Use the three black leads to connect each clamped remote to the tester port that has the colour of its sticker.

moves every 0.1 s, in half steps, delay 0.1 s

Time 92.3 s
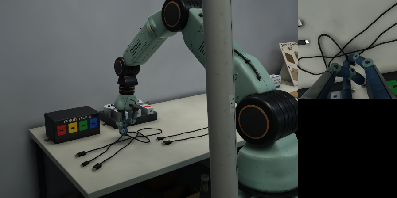C516 R479620544498600495400499507016t500528602i509506648m491503647e527507494

R489504472503466499500
R486504470502466501500
R486504470500466500500
R484504470503466499500
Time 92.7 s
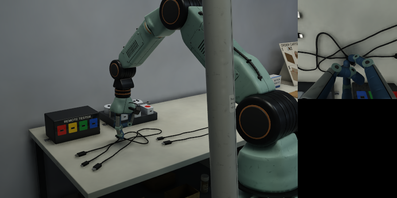C516 R476621538500600497402499480016t500528602i509506648m491503647e525505491

R480504468503464499500
R478504464502464501500
R476504463502466501500
R471504456502466501500
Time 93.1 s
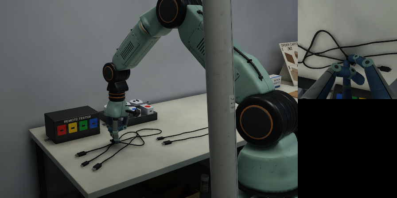C516 R472622530501600498411500454016t500528602i509506648m491503647e523504487

R461504449502468501500
R455504443502480501500
R449504441500490500500
R443502440
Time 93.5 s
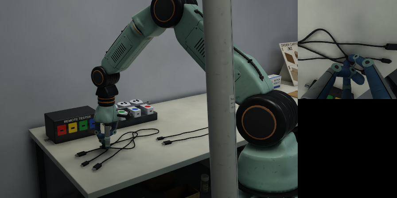C516 R463622519500600500422500438016t500528602i509506648m491503647e519503482

R442502442
R444502447
R450502457
R460500469
